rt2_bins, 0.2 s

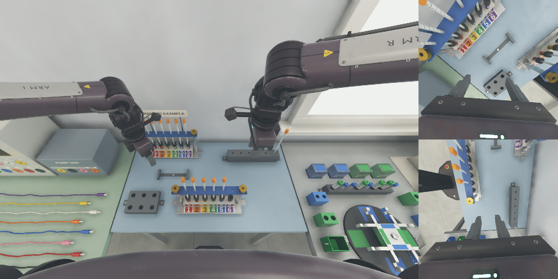R 429 -139 1151, 0 0 -100, 100 0 0, 31. L 476 239 1042, 0 0 -100, -75 -66 0, 80. Base. Head 0 52. Camera 131 1 1584, 61 0 -79, 0 -100 0

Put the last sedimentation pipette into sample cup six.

0 156 92 127 128 128 128 184 128 128 128 128 128 128 70 128 128 128 128 128
